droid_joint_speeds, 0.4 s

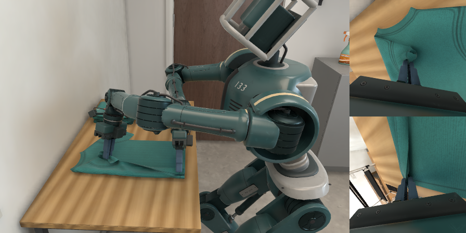R joints 76 30 -96 127 66 -48 102, 294 67 786, -1 64 -77, -1 -77 -64, 5. L joints 95 -3 -110 60 -91 84 -149, 552 2 787, 17 26 -95, -52 -80 -31, 4. Torso joints 260. Base. Camera 284 824 1373, 3 -89 -46, -100 -4 1

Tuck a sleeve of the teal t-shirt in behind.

[0.03, -0.03, 0.03, 0.00, 0.03, -0.03, 0.02, 0.72, 0.00, 0.01, 0.00, -0.01, 0.00, -0.01, -0.02, 0.95, 0.000, 0.000, 0.000, 0.000]
